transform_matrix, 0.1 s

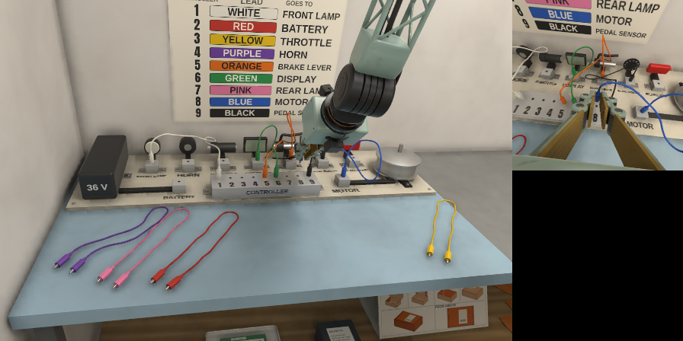R 729 479 986, 70 4 -71, 1 -100 -5, 11. Base. Camera -120 771 1414, 86 -17 -49, -16 -99 6
matrix: 0.714 0.008 0.700 0.729 -0.028 -0.999 0.040 0.479 0.699 -0.048 -0.713 0.986; gripper: 0.011
base: 0.000 0.000 0.000

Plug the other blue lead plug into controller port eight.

matrix: 0.680 0.008 0.733 0.732 0.003 -1.000 0.008 0.479 0.733 -0.003 -0.680 0.959; gripper: 0.006
